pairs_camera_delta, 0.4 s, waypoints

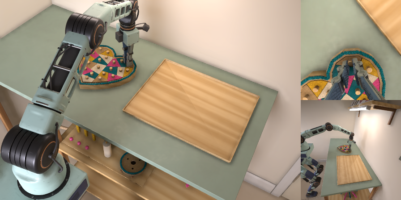R -103 -181 1379, -5 67 74, 54 64 -55, 12. Base. Camera 974, 4 -66 -75

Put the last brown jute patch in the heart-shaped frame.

position x=+0 y=+1 z=+1 grip=+15 | base forward=+0 left=+0 turn_left=+0.0
